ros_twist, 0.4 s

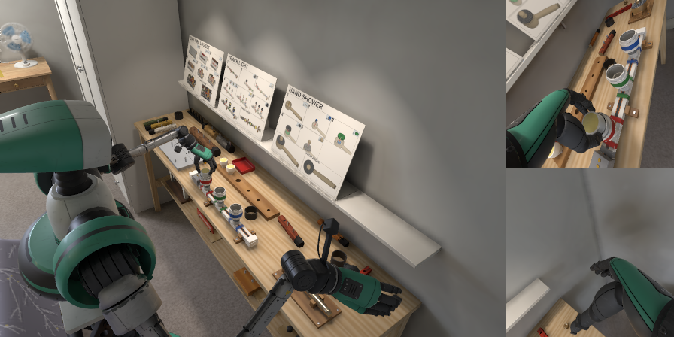R 500 -500 449, 73 26 -64, 34 -94 1, 96, tips 15 -12 123, 21 106 124, 4 106 125, -13 107 122, -28 104 102. L 542 469 144, 1 0 -100, -75 66 0, 39, tips 16 -19 125, 25 -72 125, 6 -74 126, -10 -43 56, -22 -42 51. Base. Camera 9 -760 1096, 45 68 -58, 84 -54 1

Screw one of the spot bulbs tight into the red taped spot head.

right_twist: {linear: {x: 0.000, y: 0.000, z: 0.000}, angular: {x: 0.00, y: 0.00, z: 0.00}}
right_gripper: {position: 0.096}
right_thumb: {thumb_x: 0.000, thumb_y: 0.000, thumb_z: 0.000}
right_index: {index_x: 0.000, index_y: 0.000, index_z: 0.000}
right_middle: {middle_x: 0.000, middle_y: 0.000, middle_z: 0.000}
right_ring: {ring_x: 0.000, ring_y: 0.000, ring_z: 0.000}
right_little: {little_x: 0.000, little_y: 0.000, little_z: 0.000}
left_twist: {linear: {x: 0.000, y: -0.002, z: -0.002}, angular: {x: -0.02, y: 0.01, z: 1.39}}
left_gripper: {position: 0.047}
left_thumb: {thumb_x: -0.001, thumb_y: 0.015, thumb_z: 0.001}
left_index: {index_x: 0.000, index_y: -0.016, index_z: 0.001}
left_middle: {middle_x: 0.000, middle_y: -0.014, middle_z: 0.000}
left_ring: {ring_x: 0.000, ring_y: -0.001, ring_z: 0.004}
left_little: {little_x: 0.000, little_y: 0.000, little_z: 0.000}
cmd_vel: {linear: {x: 0.000, y: 0.000}, angular: {z: 0.000}}
